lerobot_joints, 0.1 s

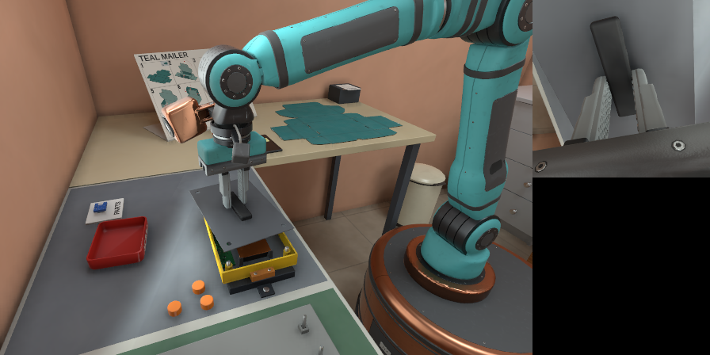R joints -39 13 92 0 75 82, 618 453 85, 0 0 -100, 68 73 0, 21. Base. Camera 414 875 395, 28 -83 -49, -94 -33 2
{"j1.pos": -39.1, "j2.pos": 12.6, "j3.pos": 92.4, "j4.pos": 0.0, "j5.pos": 75.0, "j6.pos": 82.0, "grip.pos": 19, "forward.pos": 0.0, "left.pos": 0.0, "turn_left.pos": 0.0}

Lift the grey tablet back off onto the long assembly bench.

{"j1.pos": -36.6, "j2.pos": 14.0, "j3.pos": 90.0, "j4.pos": 0.0, "j5.pos": 76.1, "j6.pos": 67.5, "grip.pos": 0, "forward.pos": 0.0, "left.pos": 0.0, "turn_left.pos": 0.0}
